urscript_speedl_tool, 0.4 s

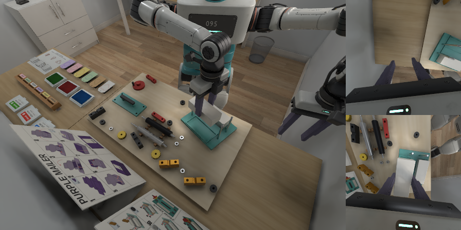R 97 494 385, -1 100 0, 79 1 61, 53. L 383 493 267, 0 100 0, -93 0 37, 60. Base. Camera 681, -4 81 59, 100 5 0

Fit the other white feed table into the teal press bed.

speedl(in_tool([-0.004, 0.004, 0.214, 0.00, 0.00, 0.00]), a=5) # right
rq_move(169) # right
speedl(in_tool([0.000, 0.000, 0.000, 0.00, 0.00, 0.00]), a=5) # left
rq_move(136) # left
set_base([0.000, 0.000, 0.000])
